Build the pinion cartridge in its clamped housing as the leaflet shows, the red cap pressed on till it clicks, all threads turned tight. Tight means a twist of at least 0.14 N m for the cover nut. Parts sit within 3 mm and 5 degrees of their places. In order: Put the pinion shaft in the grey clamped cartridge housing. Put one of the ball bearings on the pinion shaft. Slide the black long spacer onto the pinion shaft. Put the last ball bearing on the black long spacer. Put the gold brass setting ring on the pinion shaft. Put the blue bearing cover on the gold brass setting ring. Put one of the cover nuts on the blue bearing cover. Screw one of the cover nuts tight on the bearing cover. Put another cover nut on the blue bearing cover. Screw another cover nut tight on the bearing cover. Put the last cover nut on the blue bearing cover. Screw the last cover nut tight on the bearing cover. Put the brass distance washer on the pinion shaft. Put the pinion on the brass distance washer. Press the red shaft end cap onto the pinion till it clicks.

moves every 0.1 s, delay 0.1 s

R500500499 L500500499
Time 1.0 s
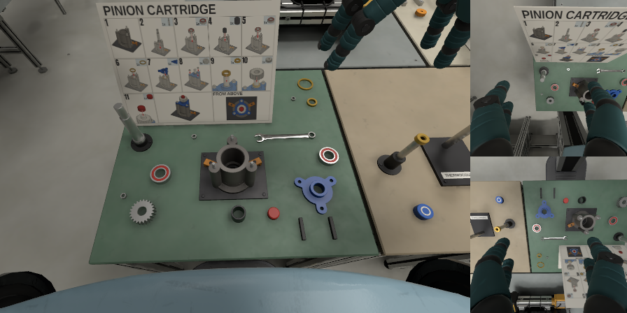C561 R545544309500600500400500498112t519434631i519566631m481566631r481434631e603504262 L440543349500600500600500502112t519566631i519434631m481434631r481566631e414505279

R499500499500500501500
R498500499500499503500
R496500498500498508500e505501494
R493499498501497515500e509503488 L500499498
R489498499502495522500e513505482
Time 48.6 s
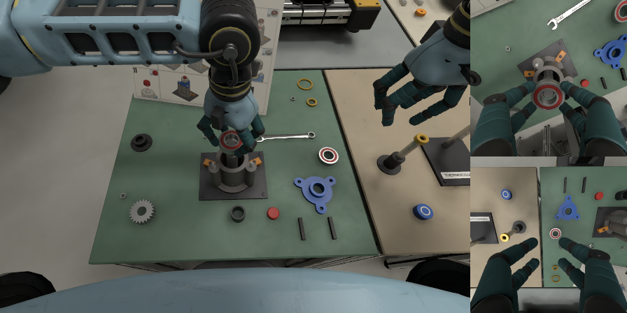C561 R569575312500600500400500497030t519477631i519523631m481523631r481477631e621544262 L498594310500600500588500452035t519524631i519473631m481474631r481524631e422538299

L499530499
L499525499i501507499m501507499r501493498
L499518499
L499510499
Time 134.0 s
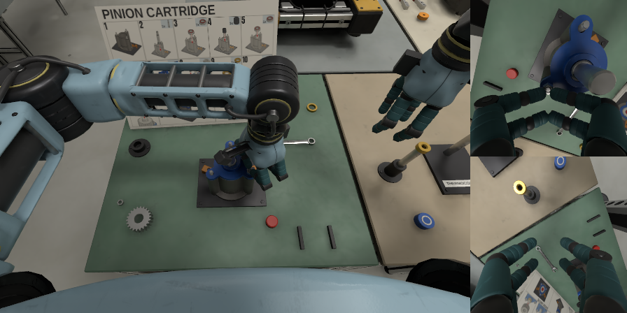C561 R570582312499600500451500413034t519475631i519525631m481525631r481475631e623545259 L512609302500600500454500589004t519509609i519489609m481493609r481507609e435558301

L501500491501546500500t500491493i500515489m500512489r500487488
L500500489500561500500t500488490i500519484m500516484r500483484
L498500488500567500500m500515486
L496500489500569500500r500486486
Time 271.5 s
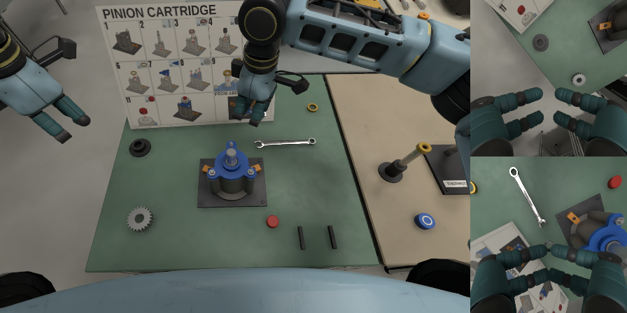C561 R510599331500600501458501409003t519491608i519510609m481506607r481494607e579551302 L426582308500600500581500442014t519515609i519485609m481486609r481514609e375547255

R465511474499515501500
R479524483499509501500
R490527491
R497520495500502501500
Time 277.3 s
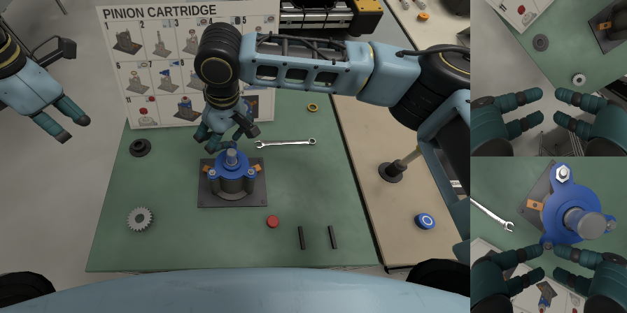C561 R494609320500600500433500426012t519486609i519514609m481513609r481487609e569556304 L426582308500600500581500442014t519515609i519485609m481486609r481514609e375547255

R500499498500490500500
hold
hold
hold
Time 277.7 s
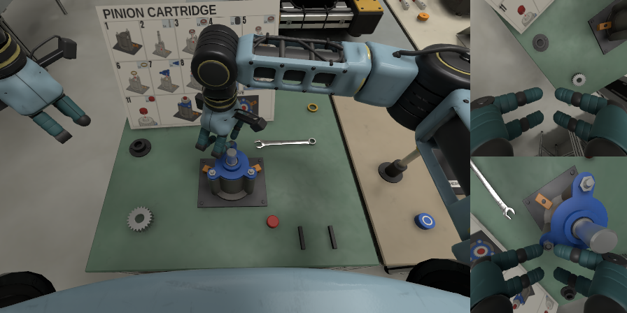C561 R493609319500600500452500412012t519486609i519514609m481514609r481486609e568556304 L426582308500600500581500442014t519515609i519485609m481486609r481514609e375547255

R501500499500502500500t500505500i500495500m500495500r500505500
R501500499500504500500
R501500500500505500500t500505500
R502499500500505500500t500500499i500495500m500495500r500505500
R502500499500505500500t500499500i500500501m500495500r500505500
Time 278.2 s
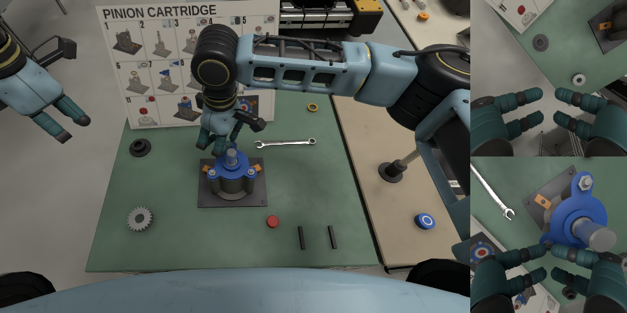C561 R493609319500600500449500414003t519490609i519510609m481510609r481490609e568556304 L426582308500600500581500442014t519515609i519485609m481486609r481514609e375547255

R502500500501508500500m500495500r500505500
R504500503501525501500t500503498i500496497m500497498r500502498
R507500505500545501500t500508494i500489491m500491491r500509491e505501499
R509500505500561501500t500512490i500483485m500486485r500514485e506501499
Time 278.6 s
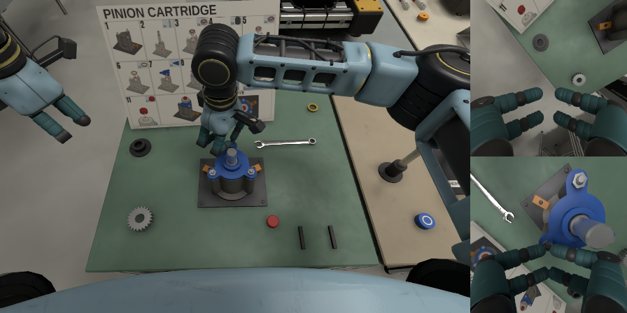C561 R493609320500600500440500420004t519489609i519509609m481507610r481494610e569556304 L426582308500600500581500442014t519515609i519485609m481486609r481514609e375547255

R511500504500568500500t500513489i500482483m500485485r500515485e506501499
R512500502500570500500t500513490m500486487r500514487e509504498
R512500500500570500500i500482483e508505498
R512500497500570500500e511506497
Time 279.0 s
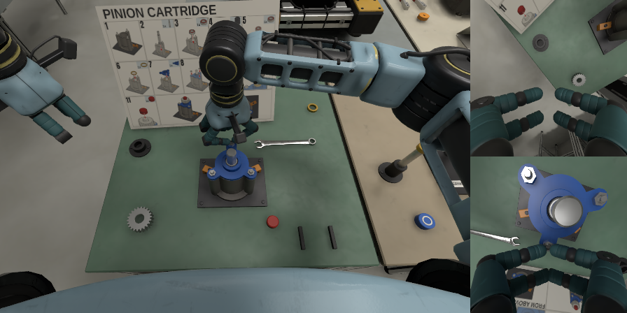C561 R496609321500600500402500480003t519490609i519509609m481505606r481495606e571556303 L426582308500600500581500442014t519515609i519485609m481486609r481514609e375547255

R511500495500570500500e510506497
R510500493500571500500e510505497
R508500492500567500500e509506497
R505500493500548500500e506504498
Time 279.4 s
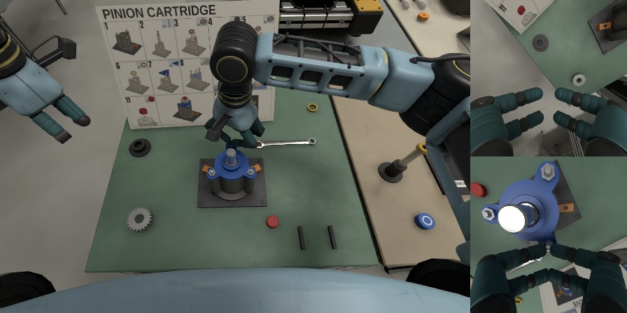C561 R499609321500600500412500548003t519490609i519509609m481505606r481495606e574558302 L426582308500600500581500442014t519515609i519485609m481486609r481514609e375547255

R502500495500526500500
hold
R500500499
hold
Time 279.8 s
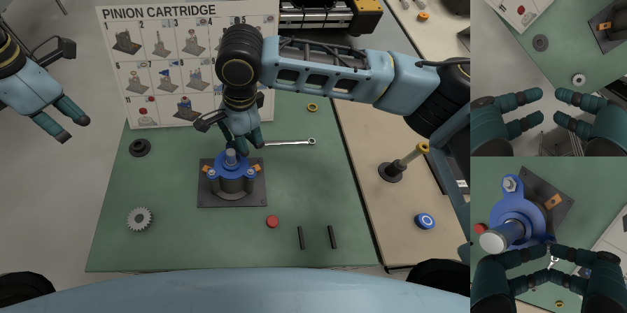C561 R501609319500600500448500585003t519490609i519509609m481505606r481495606e576559302 L426582308500600500581500442014t519515609i519485609m481486609r481514609e375547255

hold
R499500499500498500500t500507495i500490492m500493494r500507494
R499500500500492500500t500500499i500501500m500501500r500501500
R497500502500473500500t500498500i500502500m500502500r500498500
R494500504501452500500t500495500i500505500m500504500r500496500
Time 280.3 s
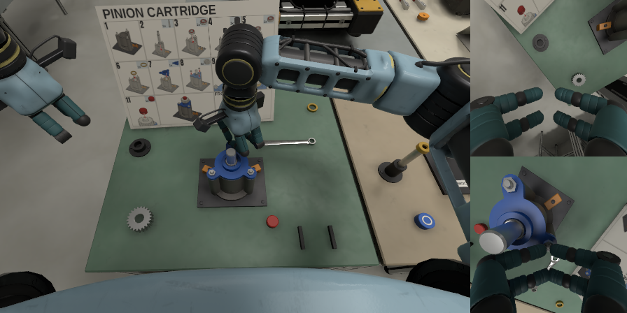C561 R501609319500600500447500585003t519490609i519509609m481506607r481495607e576559302 L426582308500600500581500442014t519515609i519485609m481486609r481514609e375547255

R492500505501437500500
R490499504501430500500t500498500m500504500r500495500e487492504
R490499503500428500500m500504501r500496501
R490499500500428500500m500504502r500496502
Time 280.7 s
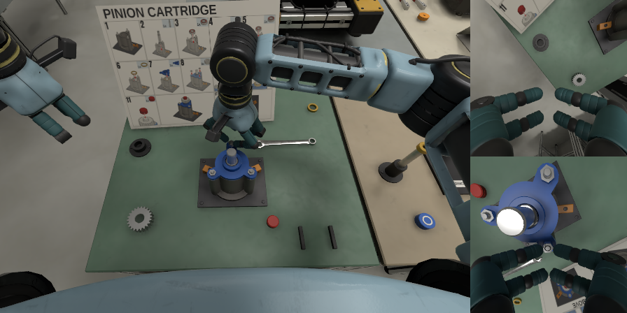C561 R499609321500600500412500548011t519486609i519513609m481509607r481491607e574558303 L426582308500600500581500442014t519515609i519485609m481486609r481514609e375547255

R490500498500428500500
R490499495501428500500r500498501
R491499493501428500500
R493499492501432500500e492494502
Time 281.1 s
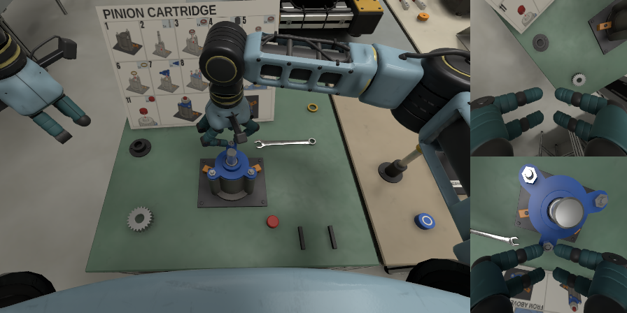C561 R495610321500600500409500458012t519486609i519514609m481513609r481487609e570557303 L426582308500600500581500442014t519515609i519485609m481486609r481514609e375547255

R495500494500451500500
R498500496500473500500m500501500
hold
hold
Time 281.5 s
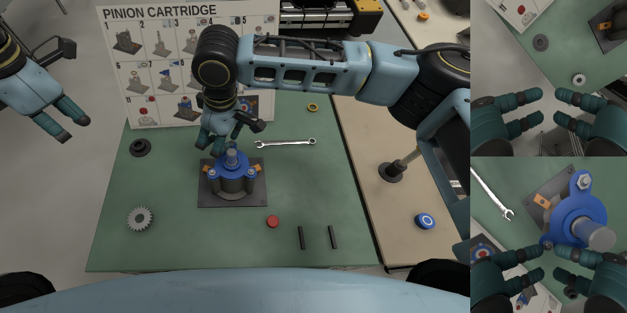C561 R493609319500600500450500413012t519486609i519514609m481513609r481486609e568555304 L426582308500600500581500442014t519515609i519485609m481486609r481514609e375547255

hold
hold
R501499499500502500500t500505500i500495499m500495500r500505500
R501499499500503500500i500495499
R501500499500504500500i500495500
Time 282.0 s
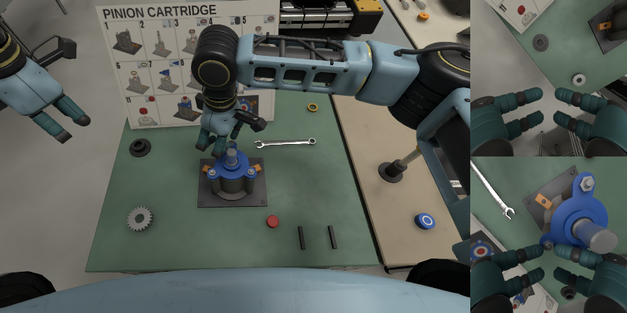C561 R493609319500600500452500413010t519487609i519514609m481514609r481487609e568555304 L426582308500600500581500442014t519515609i519485609m481486609r481514609e375547255

R502500500500505500500t500505500i500495500m500495500r500505500
R502500500500505500500t500499500i500496500m500495500r500505500
R502500500500509500500t500499500i500501500m500495500
R504501502500526500500t500503498i500495497m500497498r500502498
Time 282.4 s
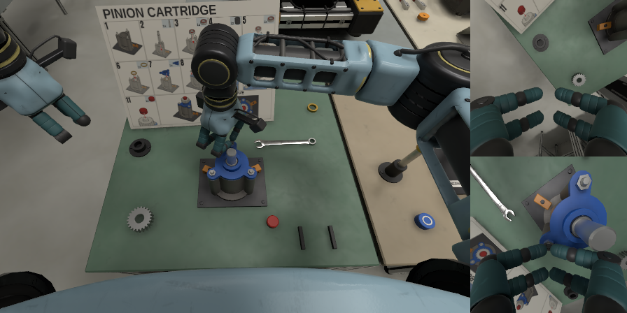C561 R493609319500600500447500415003t519491610i519510610m481508609r481493609e568555304 L426582308500600500581500442014t519515609i519485609m481486609r481514609e375547255

R507500504500546501500t500509494i500489492m500491492r500509492
R509500505501561501500t500512490i500483485m500486485r500514485
R511500504501568500500t500513489i500482483m500485485r500515485e509503498
R511500502500570500500e509503498
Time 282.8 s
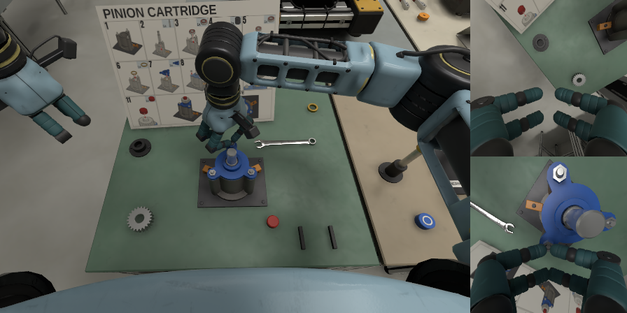C561 R494609320500600500423500436003t519490609i519509609m481506608r481495608e570556304 L426582308500600500581500442014t519515609i519485609m481486609r481514609e375547255

R512500500500570500500m500486487r500514487e509502498
R512500497500570500500r500514488e509503498
R511500495500570500500
R510500493500570500500
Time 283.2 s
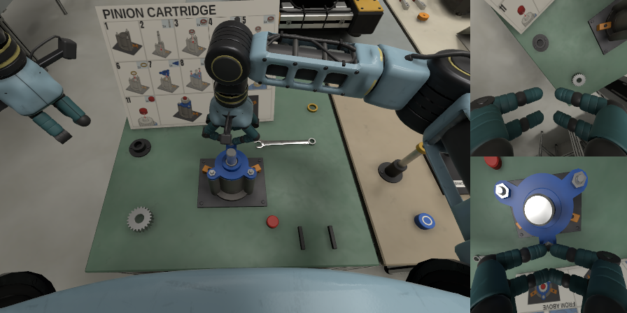C561 R498609321500600500402500520003t519490609i519509609m481505607r481495607e573557303 L426582308500600500581500442014t519515609i519485609m481486609r481514609e375547255

R509500492500567500500
R506500493500548500500
R503500495500527500500
hold
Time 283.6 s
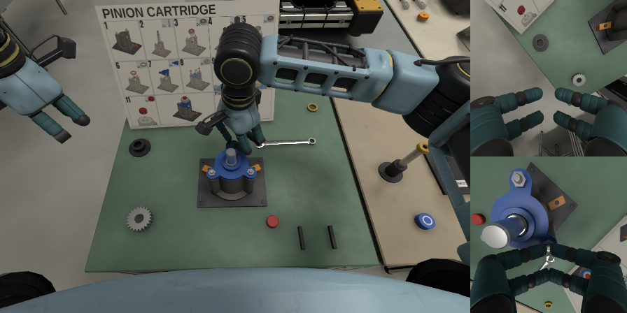C561 R501609319500600500441500581003t519490609i519509609m481505607r481495607e576559302 L426581308500600500581500442014t519515609i519485609m481486609r481514609e375547255

hold
R500500499
hold
R500500499500498500500t500507495i500490492m500492494r500508494
R499500499500496500500t500501500i500501500m500499500r500499500
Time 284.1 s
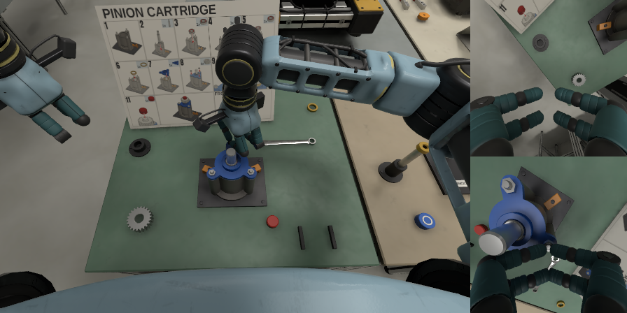C561 R501609319500600500449500586003t519490609i519509609m481505607r481495607e576559302 L426582308500600500581500442014t519515609i519485609m481486609r481514609e375547255

R498500501500483500500t500498500i500502500m500502500r500498500
R496500503501462500500t500495500i500505500m500504500r500496500
R493500505501443499500m500504499r500497499e491493503
R491500505501433500500t500497500i500503500m500505500r500495500e490493503
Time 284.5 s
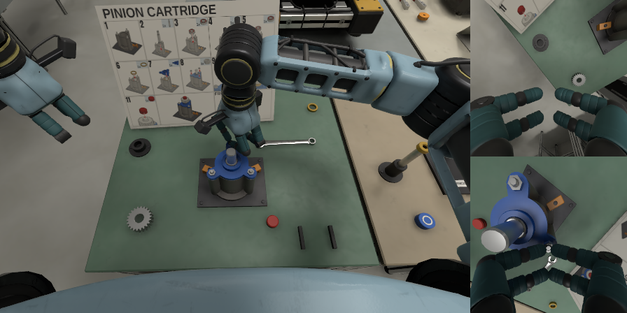C561 R501609320500600500436500576006t519489609i519511609m481507608r481492607e575559302 L426582308500600500581500442014t519515609i519485609m481486609r481514609e375547255

R490499504500429500500m500505501r500496501e490492503
R490500502500428500500r500496502
R490499499500428500500
R490499497500428500500
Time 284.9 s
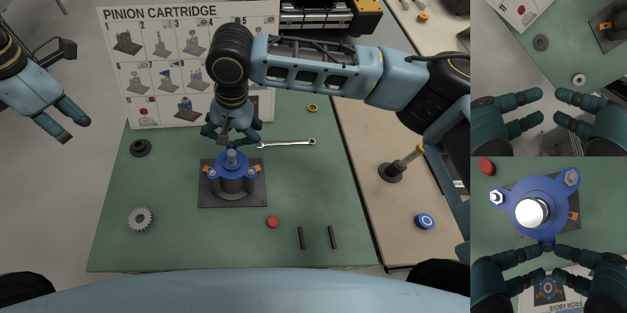C561 R497610321500600500400500509012t519486609i519514609m481512608r481488608e572557303 L426582308500600500581500442014t519515609i519485609m481486609r481514609e375547255

R491499494500428500500m500501501
R492499492501428500500
R494500492501441500500e496495501
R497500494500462500500
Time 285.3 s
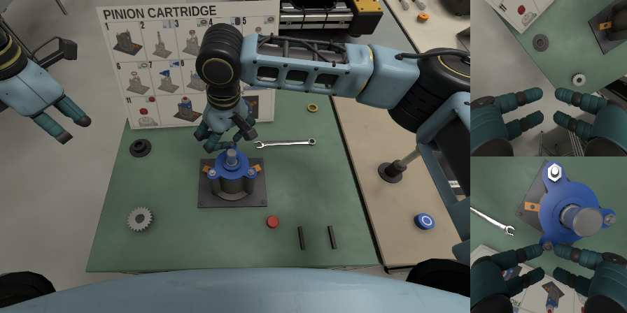C561 R494610320500600500426500433012t519486609i519514609m481514609r481487609e569557304 L426582308500600500581500442014t519515609i519485609m481486609r481514609e375547255

R499500497500483500500
hold
hold
hold
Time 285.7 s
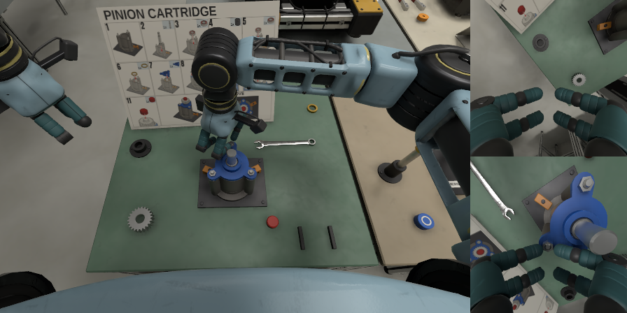C561 R493610319500600500452500412012t519486609i519514609m481514609r481487609e568556304 L426582308500600500581500442014t519515609i519485609m481486609r481514609e375547255

R501499499500502500500t500505500i500495500m500495500r500505500
R501499500500503500500
R501499500500504500500t500505500i500495500m500495500r500505500
R501499500500505500500t500500499i500495500m500495500r500505500
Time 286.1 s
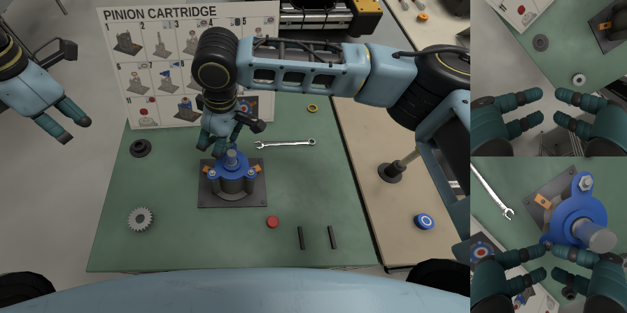C561 R493610319500600500450500413005t519490609i519510609m481510609r481490609e568556304 L426582308500600500581500442014t519515609i519485609m481486609r481514609e375547255

R502500499500505500500t500499500i500500499m500495500r500505500
R502500500500508500500t500503498i500496497m500497498r500503498
R504500503500526500500t500508495i500490492m500491492r500508492
R507500505500546501500t500512491i500484486m500486486r500514486
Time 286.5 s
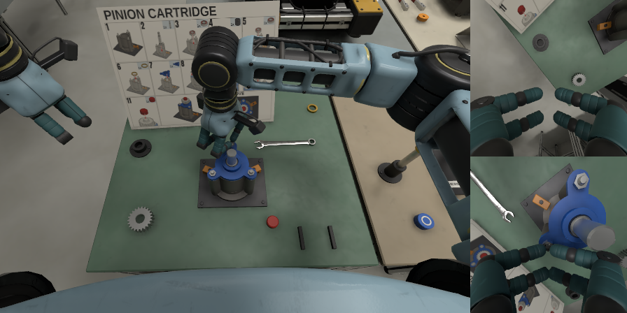C561 R493610319500600500444500417003t519490609i519509609m481507609r481494609e568556304 L426582308500600500581500442014t519515609i519485609m481486609r481514609e375547255

R509500505501561501500t500513489i500482483m500485485r500515485
R511500504501568500500m500486487r500514487e507502499
R512500502500570500500e507502499
R512500499500570500500e510503498
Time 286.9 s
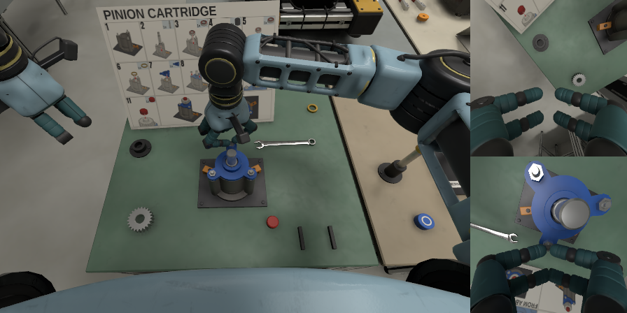C561 R496610321500600500405500470003t519490609i519509609m481505607r481495606e570557303 L426582308500600500581500442014t519515609i519485609m481486609r481514609e375547254

R512500497500570500500e511505497
R511500495500570500500e510506497
R510500492500570500500e510505497
R508500491500567500500e509506497
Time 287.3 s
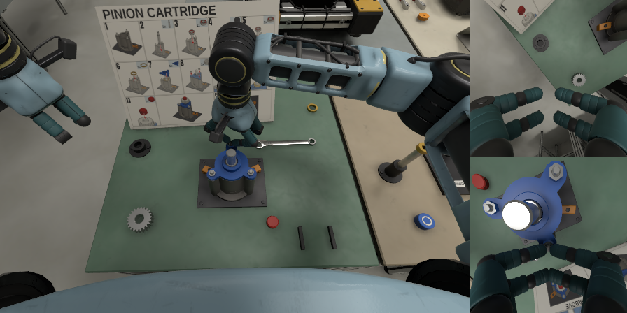C561 R499610321500600500408500539003t519490609i519509609m481505607r481495606e573558302 L426582308500600500581500442014t519515609i519485609m481486609r481514609e375547254

R505500493500548500500e506504498
R503500495
R501500497500510500500
R500500498
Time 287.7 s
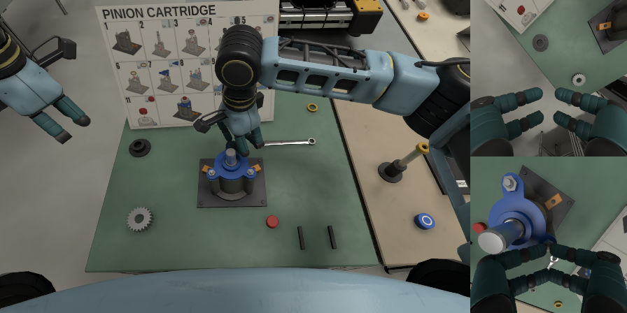C561 R501610319500600500446500584003t519490609i519509609m481505607r481495606e576559302 L426582308500600500581500442014t519515609i519485609m481486609r481514609e375547255

hold
hold
R499500499500497500500t500507495i500490492m500493494r500507494
R499500500500491500500t500499500i500499500m500501500r500501500
R496500502501472500500t500498500i500502500m500502500r500498500
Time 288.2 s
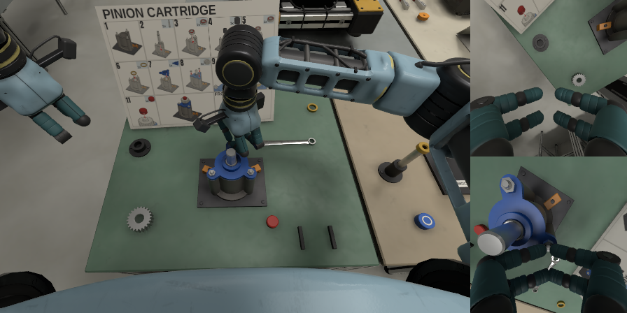C561 R501610319500600500449500586003t519490609i519509609m481505607r481495607e576559302 L426582308500600500581500442014t519515609i519485609m481486609r481514609e375547255

R494500504501452500500t500495500i500505500m500504500r500496500
R492500505501436500500
R491499504500430500500m500503500r500496500
R490499502500428500500t500500501m500504501r500495501e487491504
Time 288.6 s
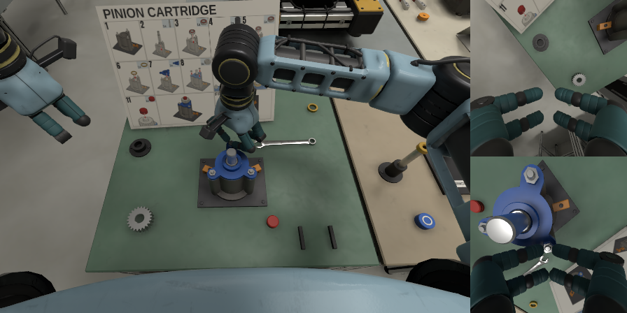C561 R500610320500600500417500556010t519486609i519513609m481509607r481492607e574559302 L426582308500600500581500442014t519515609i519485609m481486609r481514609e375547255

R489499500500428500500t500501500m500504501
R490500498501428500500m500503501r500497501
R490499496501428500500m500502501r500498501
R492500493501428500500
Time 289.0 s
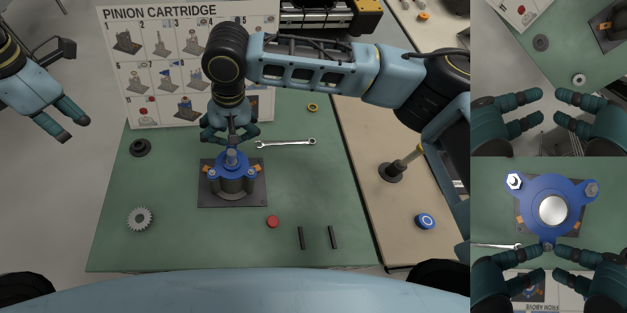C561 R496610321500600500402500478012t519486609i519514609m481513608r481487608e571556303 L426582308500600500581500442014t519515609i519485609m481486609r481514609e375547255

R493499492500432500500r500499501
R495500493500451500500
hold
hold
